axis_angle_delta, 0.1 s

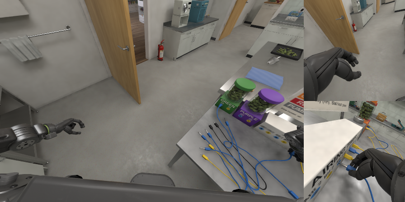R 316 -753 46, 24 -23 -94, -69 -73 0, 9, tips 12 29 104, 20 50 106, 5 50 105, -9 36 47, -18 35 42. L 332 400 140, 3 -37 -93, -100 -9 0, 21, tips 12 -22 104, 20 -56 105, 6 -56 105, -8 -34 55, -18 -33 50. Base. Head 4 50. Camera 129 5 651, 64 4 -77, 7 -100 0

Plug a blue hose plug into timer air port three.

right position: 1.0 -0.9 0.0; rotation: -0.87 -0.47 0.12 0.1; gripper: 0.0; thumb: 0.2 1.8 -0.7; index: -0.2 -1.1 -0.4; middle: -0.1 -0.9 -0.4; ring: 0.0 0.0 0.0; little: 0.1 -0.1 0.1
left position: 0.0 0.0 0.0; gripper: 2.1; thumb: 0.0 0.0 0.0; index: 0.0 0.1 0.0; ring: 0.0 -0.1 -0.1; little: 0.0 0.0 -0.1
